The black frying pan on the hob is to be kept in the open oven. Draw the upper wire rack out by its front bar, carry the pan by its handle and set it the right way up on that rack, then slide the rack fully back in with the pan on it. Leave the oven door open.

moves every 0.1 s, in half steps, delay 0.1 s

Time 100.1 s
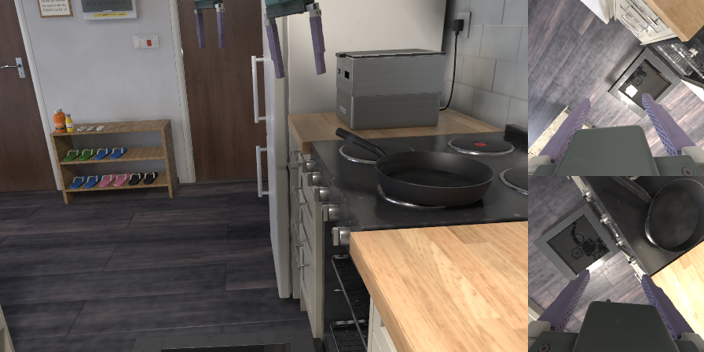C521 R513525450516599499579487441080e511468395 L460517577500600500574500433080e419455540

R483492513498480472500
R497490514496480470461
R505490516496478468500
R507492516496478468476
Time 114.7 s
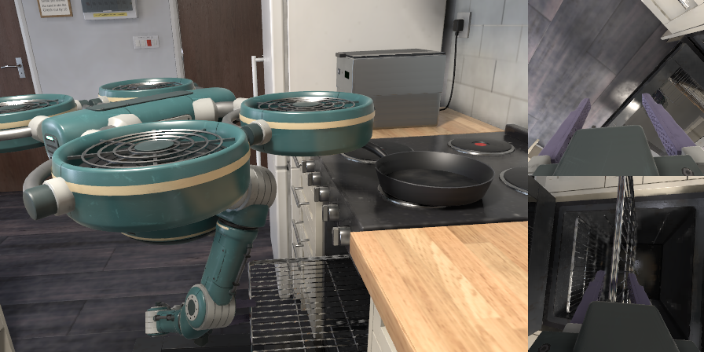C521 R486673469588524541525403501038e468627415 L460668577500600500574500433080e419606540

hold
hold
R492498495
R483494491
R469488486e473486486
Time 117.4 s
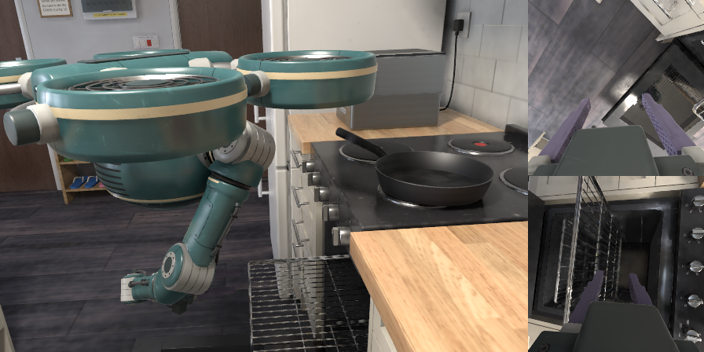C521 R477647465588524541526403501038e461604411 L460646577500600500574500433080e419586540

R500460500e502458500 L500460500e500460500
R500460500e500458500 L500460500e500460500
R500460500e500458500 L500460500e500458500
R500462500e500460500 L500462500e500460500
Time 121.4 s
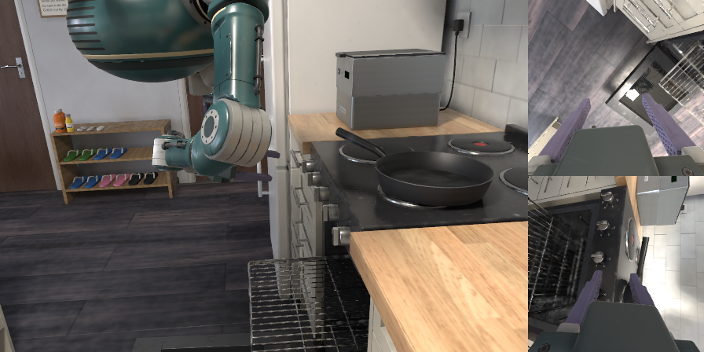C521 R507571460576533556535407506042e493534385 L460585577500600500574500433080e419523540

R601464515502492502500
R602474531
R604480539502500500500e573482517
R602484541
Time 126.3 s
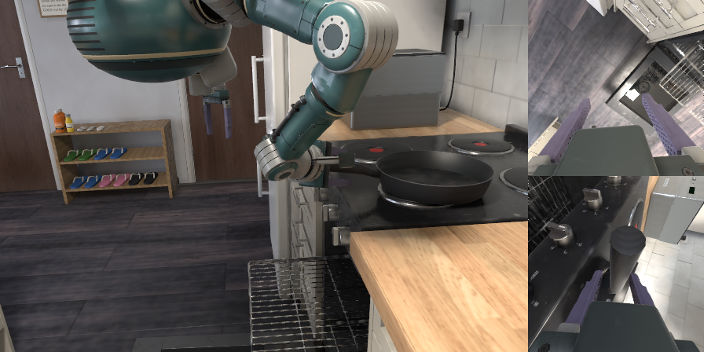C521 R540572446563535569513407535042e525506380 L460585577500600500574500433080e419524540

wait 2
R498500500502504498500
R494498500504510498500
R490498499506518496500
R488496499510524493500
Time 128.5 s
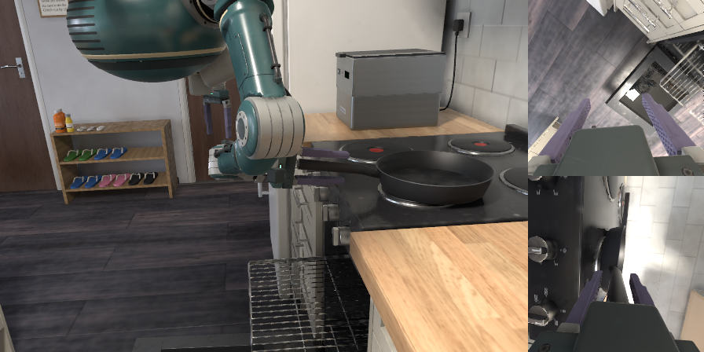C521 R537570443597515520515401501042e499534387 L460585577500600500574500433080e419523540

R504500500500500500460
R502500500500500500460
hold
R500500502500500500461
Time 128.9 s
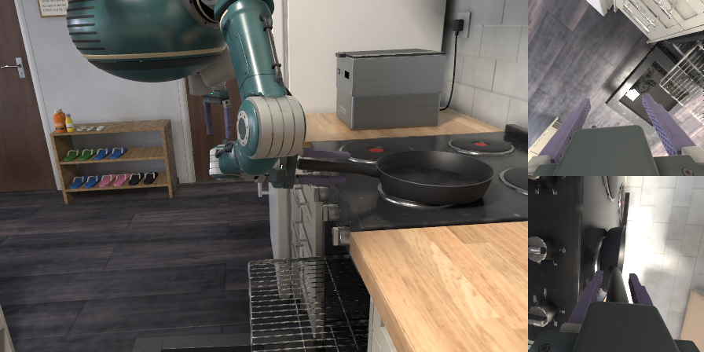C521 R537570443597515520515401501031e499534387 L460585577500600500574500433080e419523540

hold
R500502500
R500500500
R500494500
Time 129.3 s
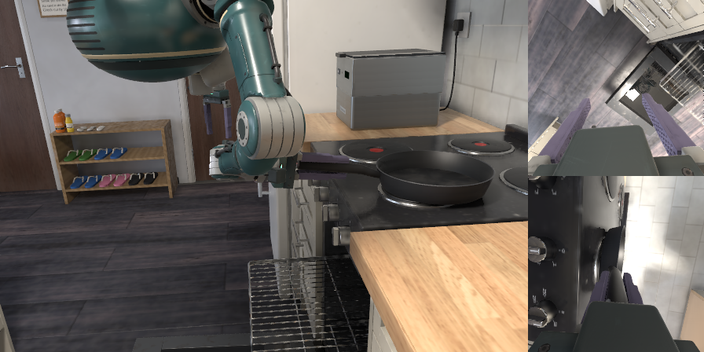C521 R537570444597515520515401501021e499535387 L460585577500600500574500433080e419523540

R500484500500500500500
R500470500500500496500
R502458500501500492500
R504458498501500488500e491494489
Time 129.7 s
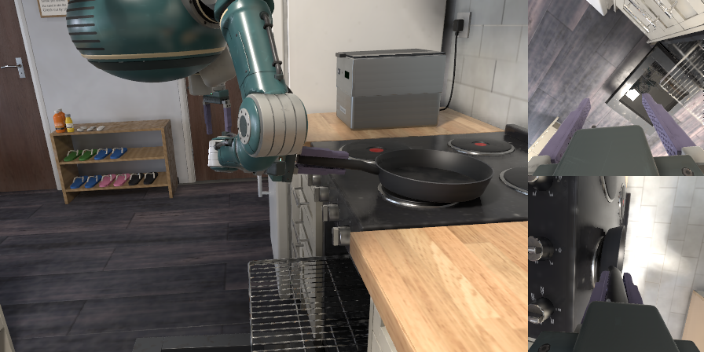C521 R537566444596517520517402501021e500533386 L460585577500600500574500433080e419523540

R504466498501500488500e487496491
R502480500e488500497
hold
hold
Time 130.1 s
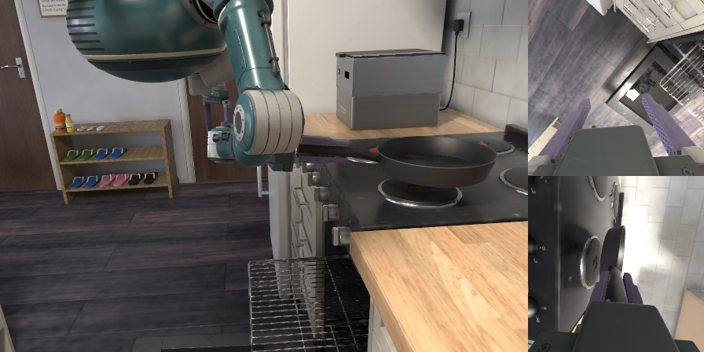C521 R537561444597515520515401501021e499532384 L460585577500600500574500433080e419523540

hold
R502496498501500490500
hold
R494496500501498490500
R484496499501494492500
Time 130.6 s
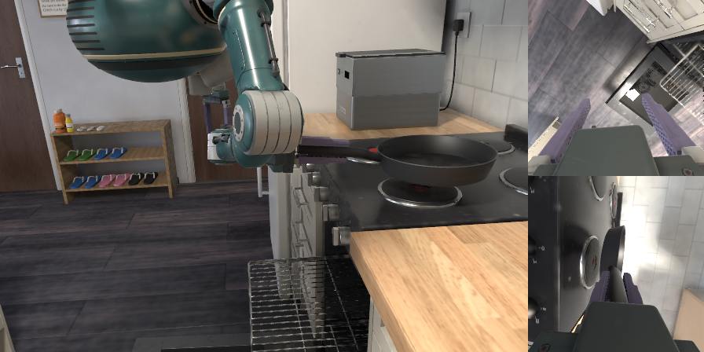C521 R537561444597513521513401501021e498532384 L460585577500600500574500433080e419523540

R464496498500488494500
R440496496500480494500
R418498497500472494500
R406498496500468494500
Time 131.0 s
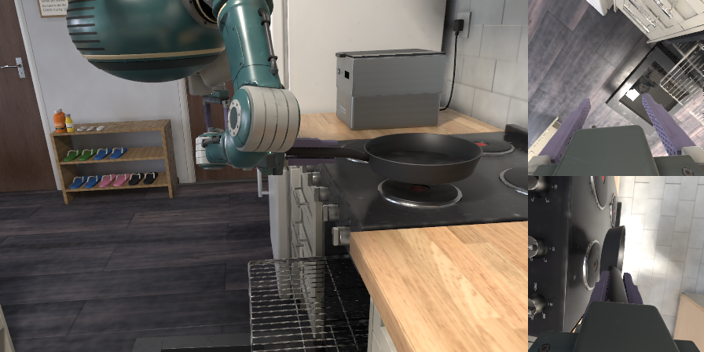C521 R529561443595512529512401502021e497530382 L460585577500600500574500433080e419523540

R404498496500466496500
R404498496500466494500
R406498498500466494500
R410498500502466496500
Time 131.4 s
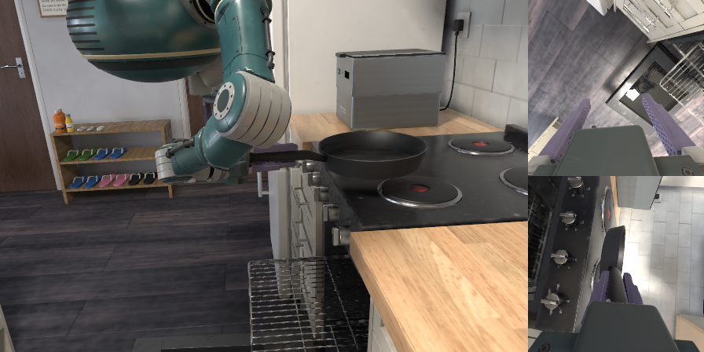C521 R507562442583512555510401506021e492526377 L460585577500600500574500433080e419523540

R412498502502464496500
R414498504502464496500
R413496510502468496500
R411496516502472496500
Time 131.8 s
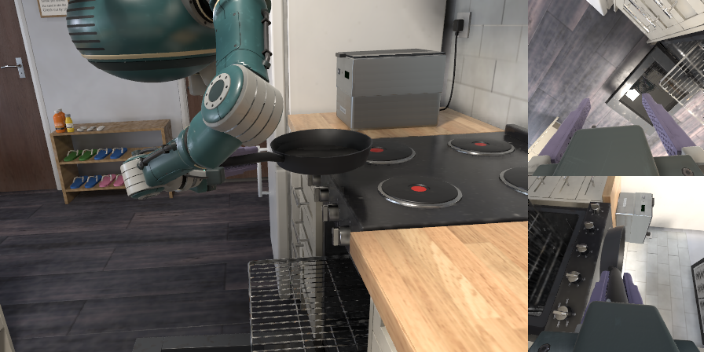C521 R490562442567512573509401508021e491525376 L460585577500600500574500433080e419523540

R408500522502476494500
R408508526504480494500
R422520525504484496500
R443534520504490496500
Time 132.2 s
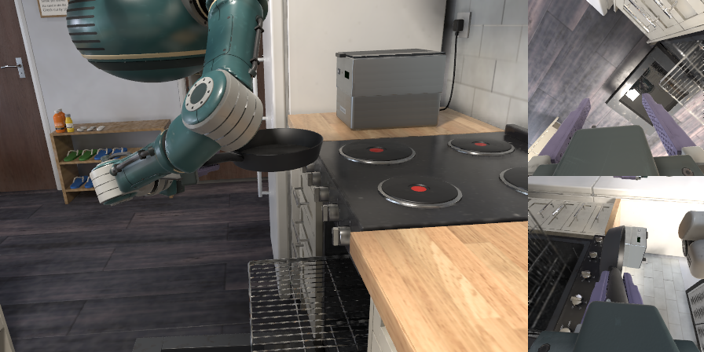C521 R471563446553513584507401511021e483527378 L460585577500600500574500433080e419523540

R467538512504496496500
R486532507504498496500
R498520502
hold
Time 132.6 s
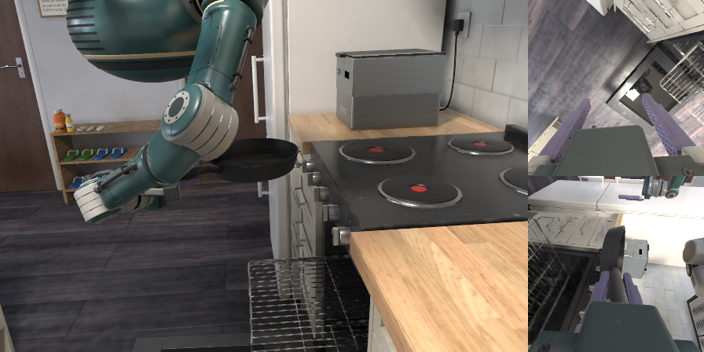C521 R462571449548513587507401511021e476531383 L460585577500600500574500433080e419523540

hold
hold
R502496502506500496500
R500496500508500497500
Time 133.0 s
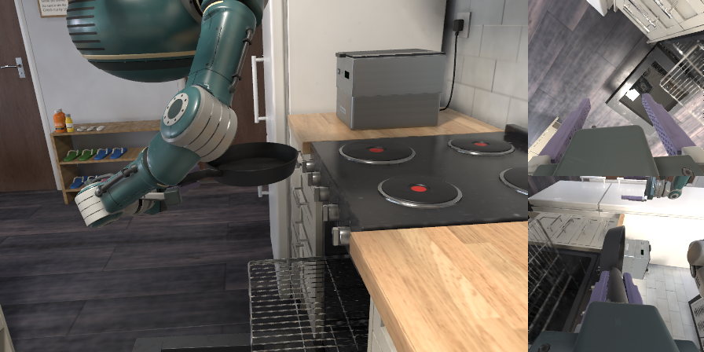C521 R462572449548513587507401512021e476532384 L460585577500600500574500433080e419523540

R500500500 L500504500
R502506502e504514502 L500510500e500510500
R502514502e506522500 L500520500e500520500
R502522500e504530500 L500526500e500528500
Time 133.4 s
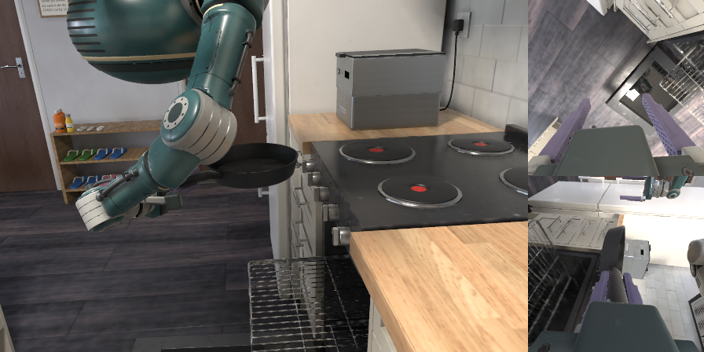C521 R462574449548513587507401510021e476533385 L460587577500600500574500433080e419524540

R500528500e500536502 L500532500e500534500
R500536502e502544502 L500540500e500540500
R500542502506500496500e502548504 L500546500e500544500
R502550500e500552506 L500554500e502548498
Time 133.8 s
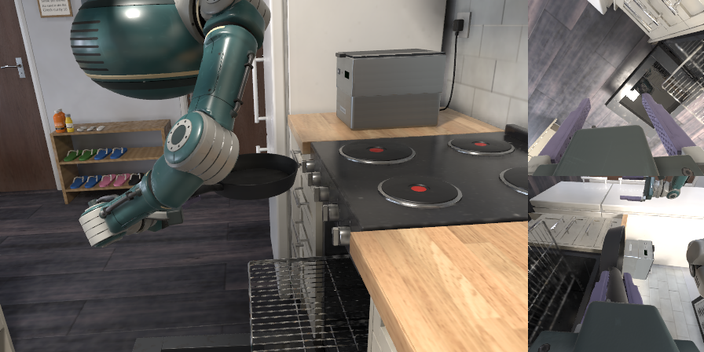C521 R462582449548513587507401510021e476540384 L460595577500600500574500433080e419531540

R502552500e497552508 L500558500e504550496
R502548500e498550506 L502554500e502548498
R502546502e500548504 L502550500e502546500
R500542500e502548502 L500544502e500546500
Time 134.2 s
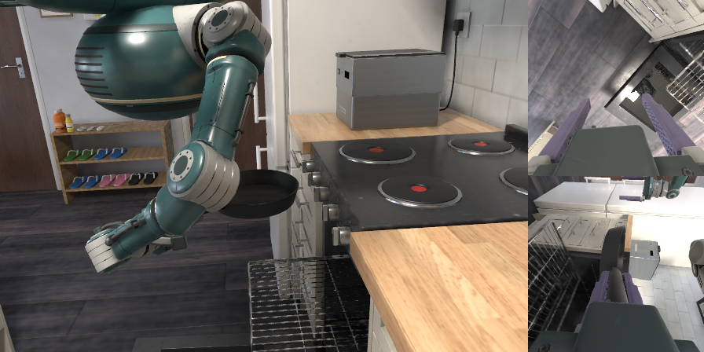C521 R462593449548512587507401510021e476551385 L460606577500600500574500433080e419542540

R500542500e502548504 L500546500e500546500
R500544500e502548504 L500548500e500546498
R502540502e502546502 L500544500e500544500
R502538502e502546502 L500544500e500546500
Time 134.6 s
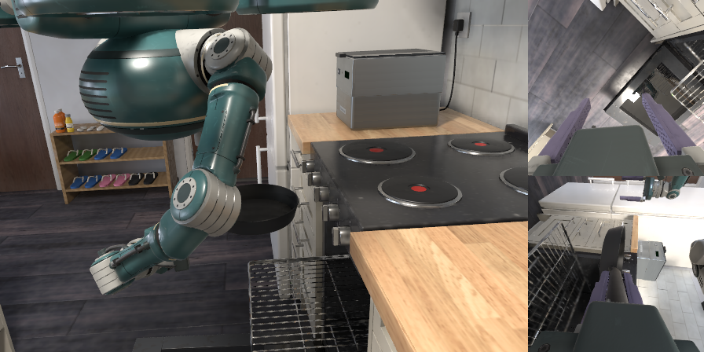C521 R462603449548512587507401510021e476561385 L460616577500600500574500433080e419551540

R502540500e502548502 L500546500e500546500
R500544500e500550504 L500548500e500546500
R500544502e500548504 L500548500e500546500
R502544502e500548504 L502546500e502546498
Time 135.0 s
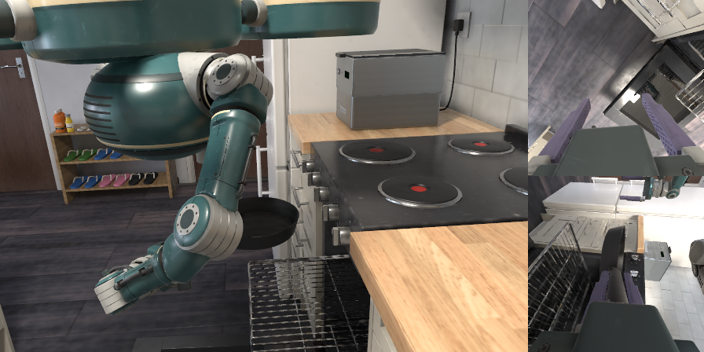C521 R462613449548512587507401510021e476570385 L460626577500600500574500433080e419561540

R502540500e502546502 L502544500e502546498
R502540500e502546502 L500544500e500544500
R500540500e502548502 L500546500e500544500
R500542502e502548504 L500546500e500546500
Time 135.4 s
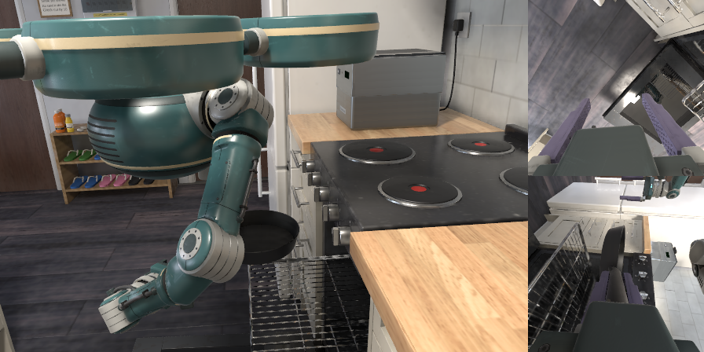C521 R462623449548512587507401510021e476580385 L460636577500600500574500433080e419571540

R502542502e502548502 L500546500e500546500
R502540502e502548502 L500544500e500546500
R500542500e502548502 L500546500e500546500
R500542500e502548504 L500548500e502546498
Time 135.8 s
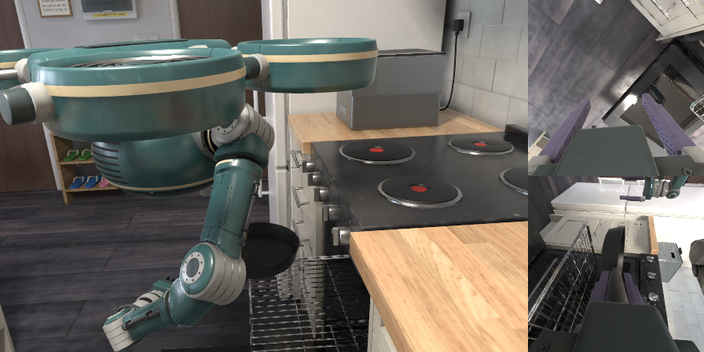C521 R462632449548512587507401510021e476590385 L460645577500600500574500433080e419581540

R502542500e500548504 L500548502e502546498
R502540502e502546502 L502544500e500544500
R502540502e502546502 L502544500e500544500
R500542500e502548502 L500544500e500544500
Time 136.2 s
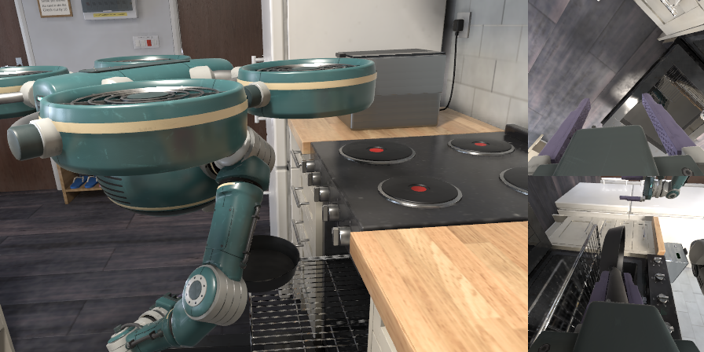C521 R462642449548512587507401510021e476600385 L460655577500600500574500433080e419591540

R500542500e502548502 L500546500e500546500
R502540502e502548500 L500544500e500546500
R502532502e504544496 L500536500e498544502
R502524500e504538498 L500528500e498536502
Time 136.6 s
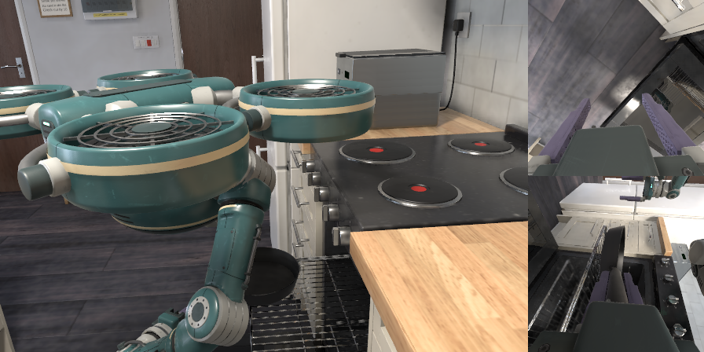C521 R462651449548512587507401510021e476609385 L460664577500600500574500433080e419600540

R500516500e502526502 L500520502e500524500
R502508502e502516506 L500514502
R502502502e500506506
Re500504506
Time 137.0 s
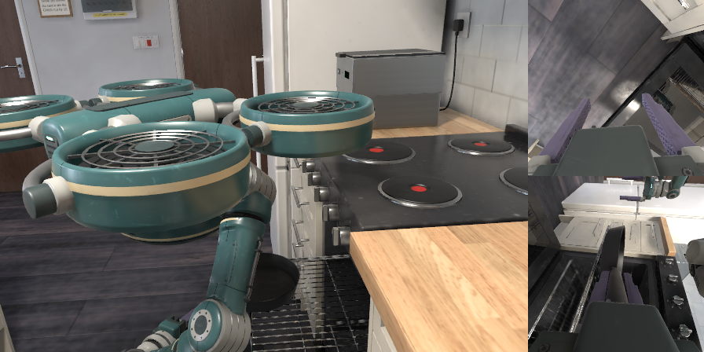C521 R462655449548512587507401510021e476615384 L460668577500600500574500433080e419606540

hold
hold
R502496502
R514494503
R528492504
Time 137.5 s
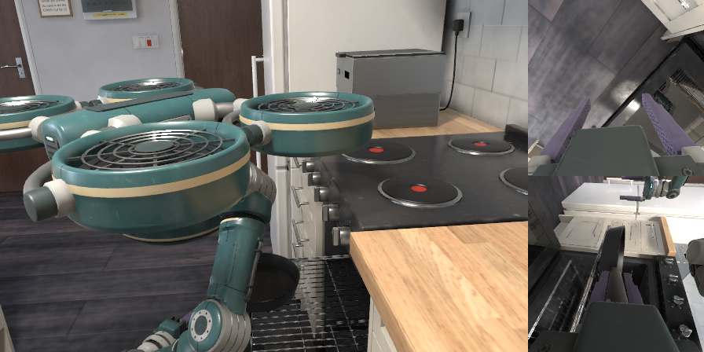C521 R462655449548512587507401510021e476615384 L460668577500600500574500433080e419606540

R554490505
R574488509506502494500
R586488510
R589486512
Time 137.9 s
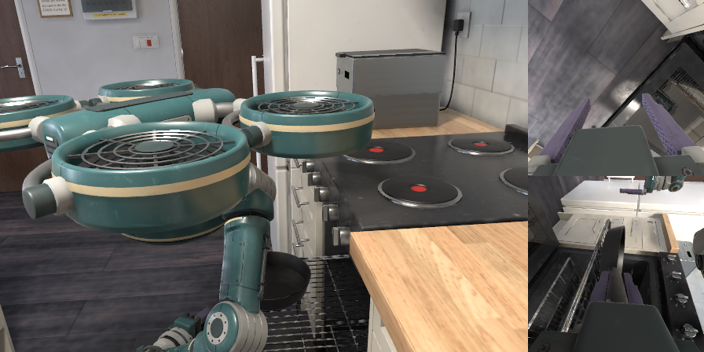C521 R471654450548513587508401511021e485614381 L460668577500600500574500433080e419606540

R587486512
R586488510
R578498509
R568506508
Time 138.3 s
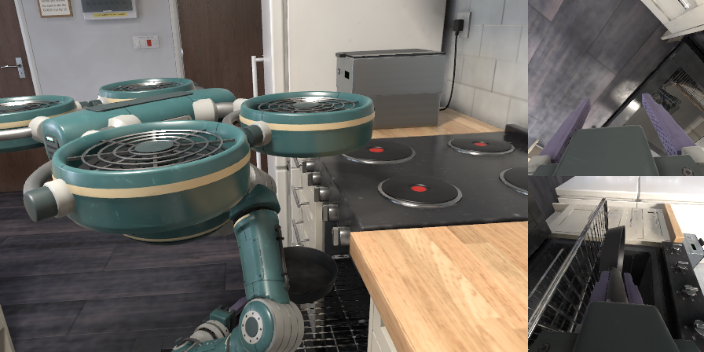C521 R489652452548513587508401510021e498610379 L460668577500600500574500433080e419606540

R554510507
R544514505504500496500
R532518504502500498500
R520518501
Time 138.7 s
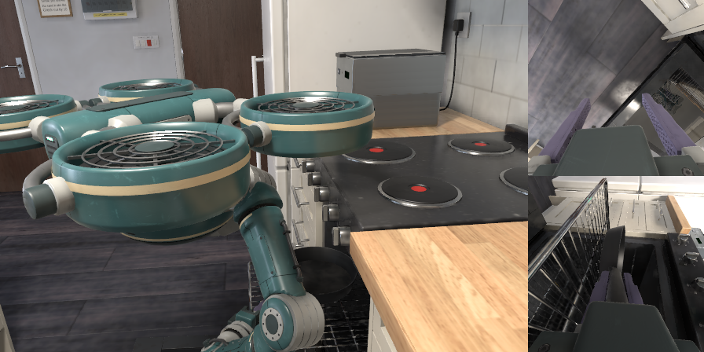C521 R502656454548513587508401510021e506609380 L460668577500600500574500433080e419606540

R510514501502502498500
R502510502498502502523
hold
hold
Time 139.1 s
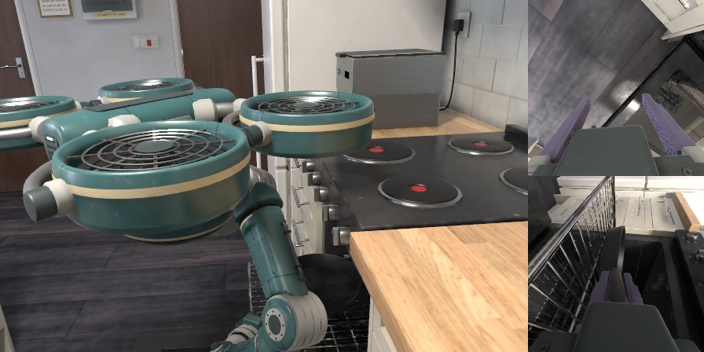C521 R504659454548515586509401512021e506609381 L460668577500600500574500433080e419606540

hold
hold
hold
hold
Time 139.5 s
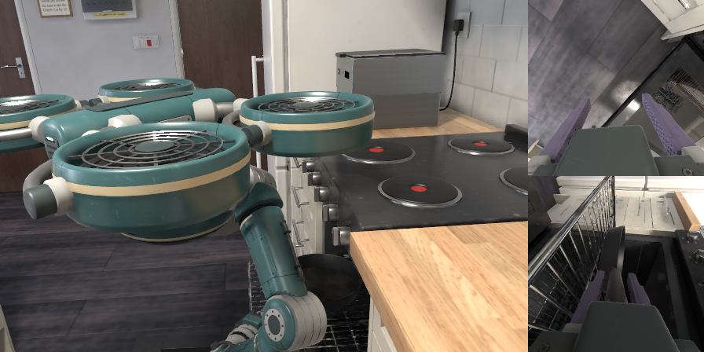C521 R504659454548515586509401512040e506609381 L460668577500600500574500433080e419606540

hold
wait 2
R492500505
R477498513500500500497
R459498519500502500500
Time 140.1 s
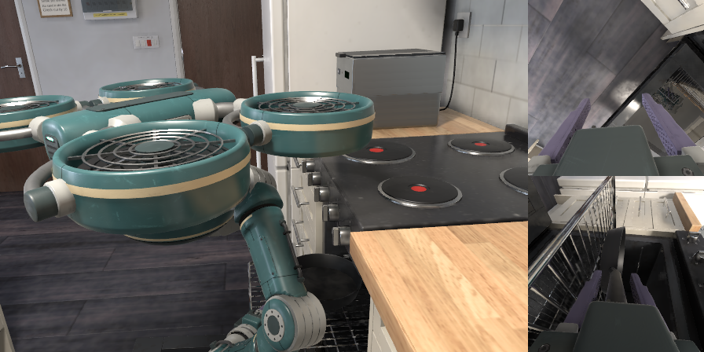C521 R502659455548515586509401512044e505610381 L460668577500600500574500433080e419606540

R446498525500506502500
R443500518500516504500
R445504510500524504500
R448506501500532506474
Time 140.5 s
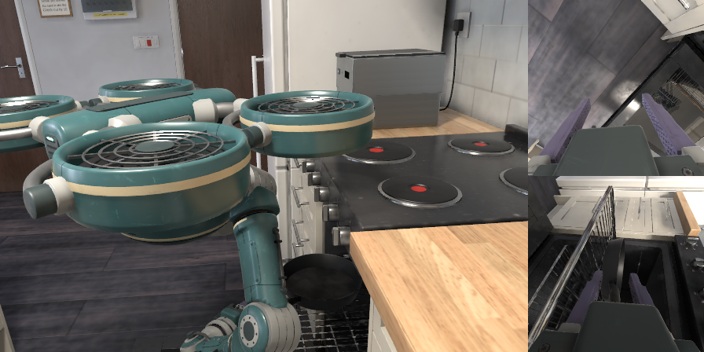C521 R492659459555516582512401511041e496614383 L460668577500600500574500433080e419606540

R452508497499536508466
R452508495499538508500
R452508495499538508477
R452510493499538508500
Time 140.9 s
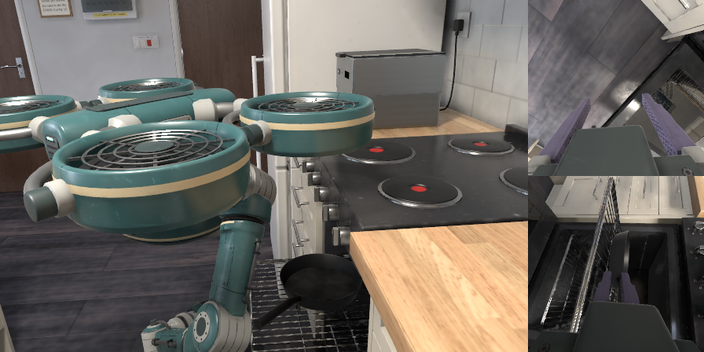C521 R481660458574519565519402507010e477619389 L460668577500600500574500433080e419606540

R454512493499536508500
R466518500498532506500
R480528507498524504500
R503540514500514504500
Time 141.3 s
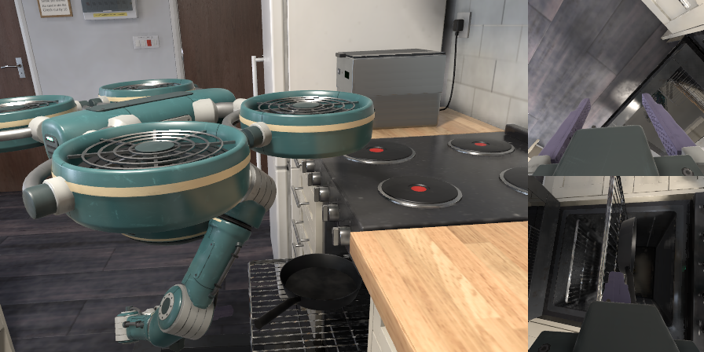C521 R473664457586523545525403502000e460619401 L460668577500600500574500433080e419606540

R523544520500506502500
R539538517
R547524513
R558512508
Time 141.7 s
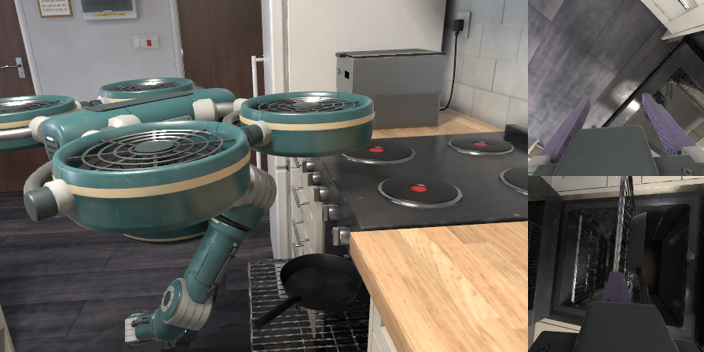C521 R478672461588524541525403501000e458622410 L460668577500600500574500433080e419606540

R568504504
R580500503
R592500504
R598500504
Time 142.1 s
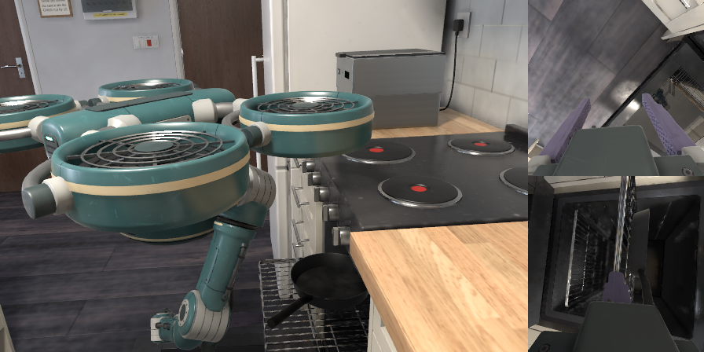C521 R493672462588525541526404502000e467624404 L460668577500600500574500433080e419606540

R596500504
R596500504
R596500504
R596500504
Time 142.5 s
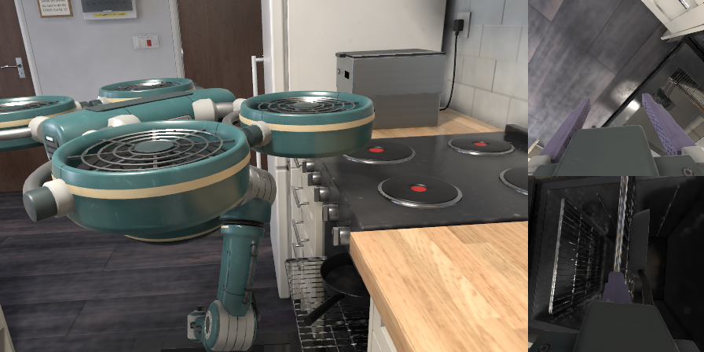C521 R513672463588525541526404502000e479625399 L460668577500600500574500433080e419606540

R596500504
R592500504
R588500504
R572500503
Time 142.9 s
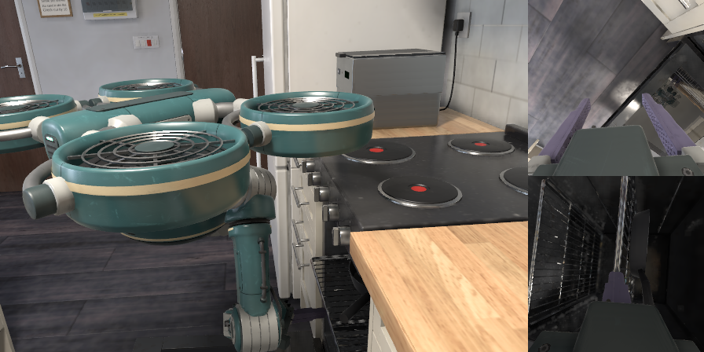C521 R533673464588524541526403502000e490625396 L460668577500600500574500433080e419606540

R554498503
R540500503
R534500502
R524500502
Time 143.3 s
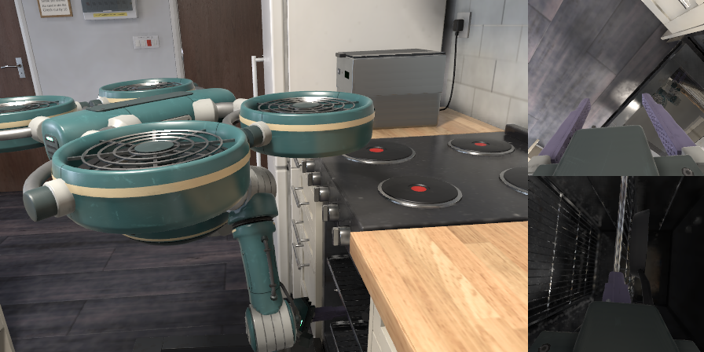C521 R543672464588524541526403501000e497624396 L460668577500600500574500433080e419606540

R516500501
hold
hold
hold
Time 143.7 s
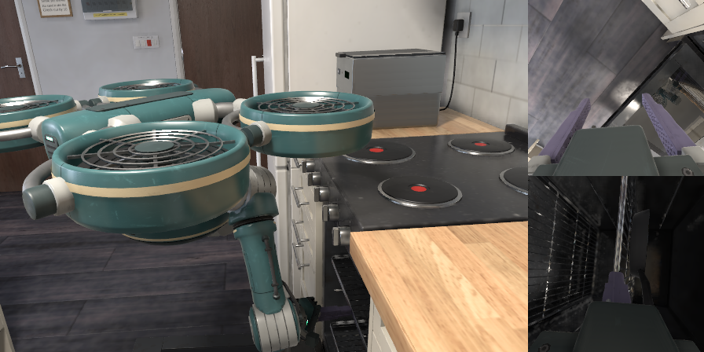C521 R546672465588524541526403501000e498624396 L460668577500600500574500433080e419606540

R508500501
R512500501
hold
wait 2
R498500500
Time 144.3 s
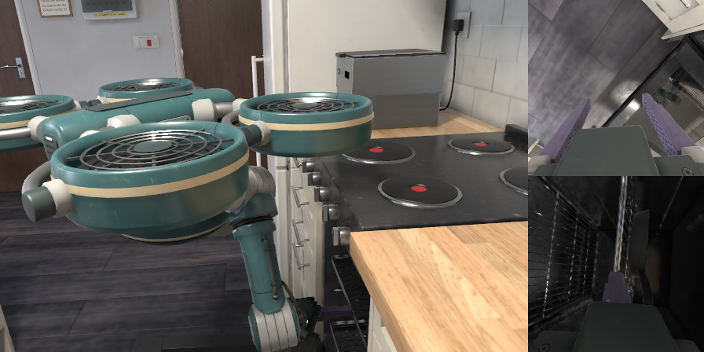C521 R546672465588524541526403501000e499624396 L460668577500600500574500433080e419606540

R478498499500500500513e494500502
R442496498
R410492496500500500540
R394484495500500500540
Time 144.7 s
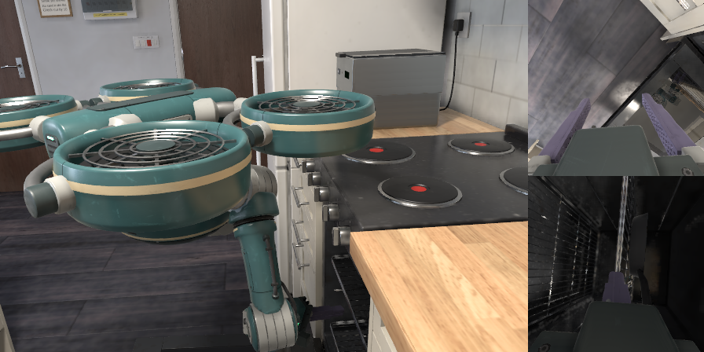C521 R539672464588524541526403502000e496624396 L461668577500600500574500433080e419606540

R394476495500500500540
R400474496500500500540
R406476496500500500540
R428482497500500498540
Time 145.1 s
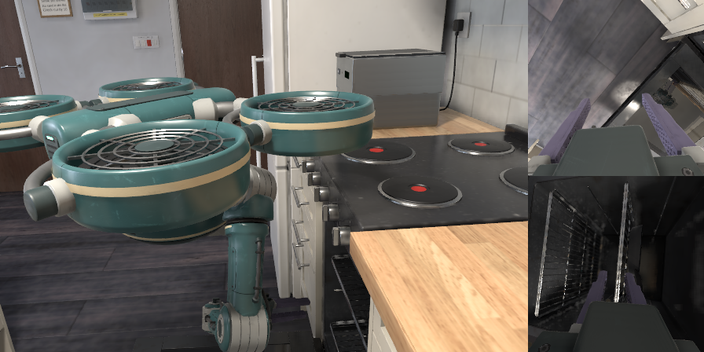C521 R517667463588525541526404502032e485624395 L460668577500600500574500433080e419606540

R454488497502500498540
R478494499502500500535
R494498500500500500500
hold
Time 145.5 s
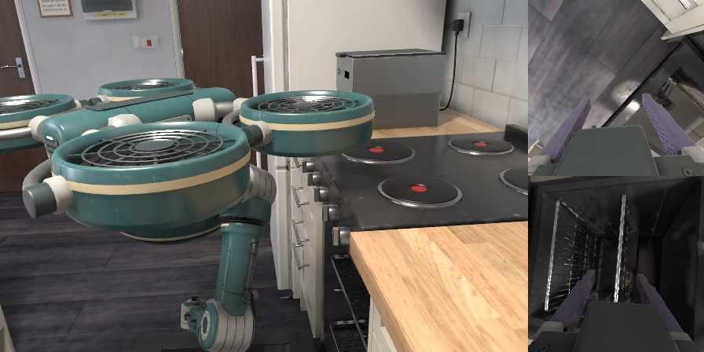C521 R508665463588524541526404501068e478623395 L460668577500600500574500433080e419606540

hold
hold
R500500500
hold
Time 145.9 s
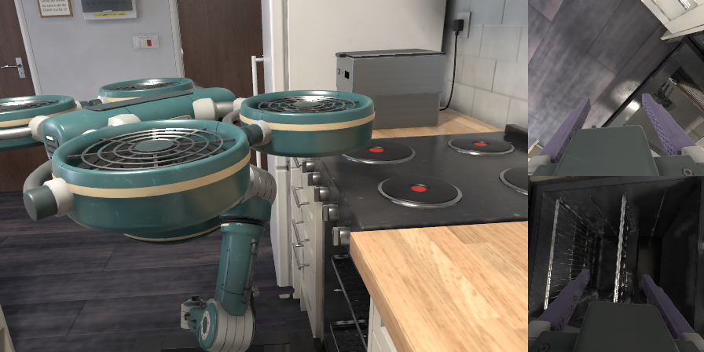C521 R508665463588524541526403501080e478623396 L460668577500600500574500433080e419606540

hold
hold
hold
hold
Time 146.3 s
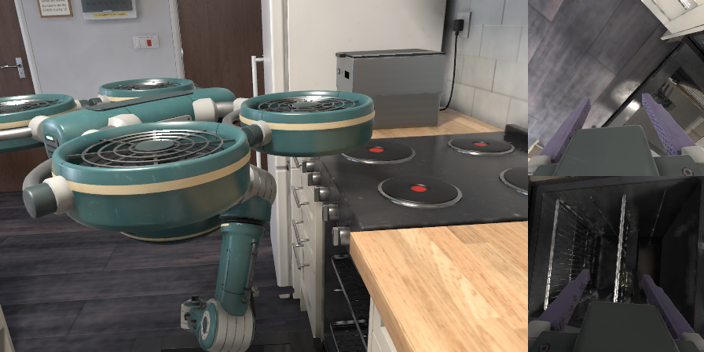C521 R508665463588524541526403501080e478623396 L460668577500600500574500433080e419606540

hold
